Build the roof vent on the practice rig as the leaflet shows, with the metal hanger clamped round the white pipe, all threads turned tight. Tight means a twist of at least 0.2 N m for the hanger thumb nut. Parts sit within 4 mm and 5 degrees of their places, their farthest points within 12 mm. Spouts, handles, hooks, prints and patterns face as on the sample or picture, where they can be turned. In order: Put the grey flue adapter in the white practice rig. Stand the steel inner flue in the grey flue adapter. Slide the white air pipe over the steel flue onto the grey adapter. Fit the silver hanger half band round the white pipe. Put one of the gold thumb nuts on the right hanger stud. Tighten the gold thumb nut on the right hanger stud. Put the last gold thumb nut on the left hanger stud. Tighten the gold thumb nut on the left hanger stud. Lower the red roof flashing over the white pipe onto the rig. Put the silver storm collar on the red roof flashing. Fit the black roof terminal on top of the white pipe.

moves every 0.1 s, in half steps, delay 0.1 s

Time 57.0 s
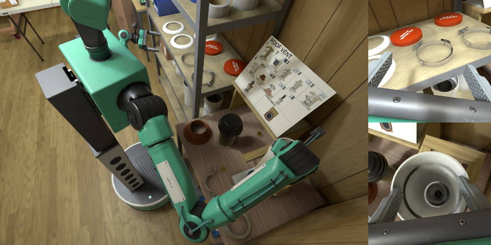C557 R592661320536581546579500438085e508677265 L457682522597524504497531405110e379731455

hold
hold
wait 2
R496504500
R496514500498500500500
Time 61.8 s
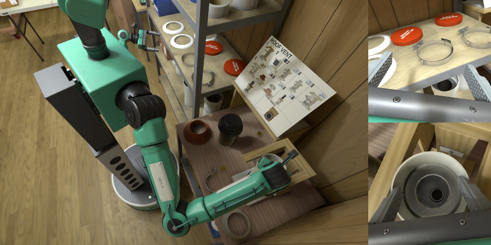C557 R592697321537581547579500438085e493692269 L456682523597523504497531405110e379730455

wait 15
R500522500
R500504498498500504490 L504502494
R500500498498500504490 L502518484496504504500
R498496498498500502490 L496538470492510508500
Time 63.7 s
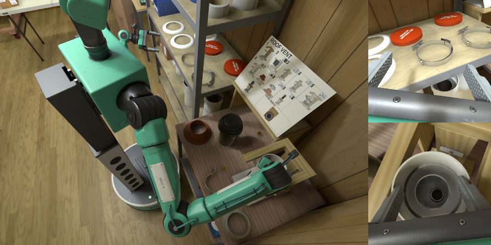C557 R593697321536581547579501438075e493692269 L457683522597524504496530405110e379731454

R492474498498500500493 L490562452486516514500
R486452498500500502500 L486580438482518518500e466498456
R472440502508502508500 L486588428482520520500e466496448
R452440512516506516500 L486588424482520520500e462494448
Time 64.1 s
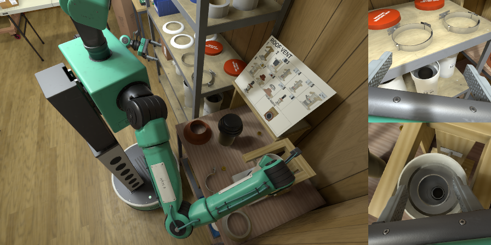C557 R591691321535581547578502438068e494690268 L456696511594534490483519403110e373730448

R416456529526508524500 L483586418482520520500e460492450
R386476545530510530500 L481582416482520520500e462490452
R372496555532510534500 L481576412484520520500e462488454
R372514561530508534500 L481572410486520520500e464486454
